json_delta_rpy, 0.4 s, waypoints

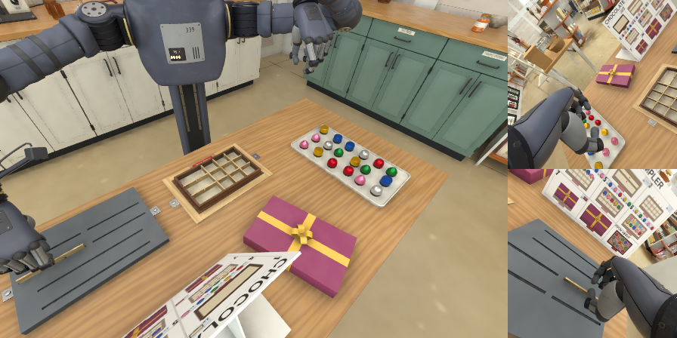R 645 -370 32, 0 0 -100, 92 40 0, 1, tips 18 35 107, 19 59 107, 6 43 74, -10 40 66, -21 39 60. L 452 245 264, 0 0 -100, -100 0 0, 22, tips 16 -21 106, 17 -73 108, 6 -44 74, -10 -40 66, -22 -39 60. Base. Camera 966 -67 515, -64 26 -72, 33 94 4

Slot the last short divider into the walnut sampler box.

{"right": {"position": {"x": 2.7, "y": -5.5, "z": -11.9}, "rotation": {"roll": -0.3, "pitch": -0.2, "yaw": -1.2}, "grip": 0.02, "thumb": {"thumb_x": -0.1, "thumb_y": 0.1, "thumb_z": 0.0}, "index": {"index_x": 0.0, "index_y": -0.1, "index_z": -0.1}, "middle": {"middle_x": -0.1, "middle_y": 0.1, "middle_z": 0.2}, "little": {"little_x": 0.2, "little_y": 0.0, "little_z": 0.3}}, "left": {"position": {"x": 0.2, "y": 0.4, "z": -0.2}, "thumb": {"thumb_x": -0.1, "thumb_y": 0.2, "thumb_z": 0.0}, "index": {"index_x": -0.9, "index_y": 0.0, "index_z": 0.0}, "middle": {"middle_x": 0.7, "middle_y": -0.1, "middle_z": 0.3}, "ring": {"ring_x": -0.1, "ring_y": 0.1, "ring_z": 0.5}, "little": {"little_x": 0.2, "little_y": -0.1, "little_z": 0.0}}, "base": {"forward": -0.2, "left": 0.0, "turn_left": 0.0}}
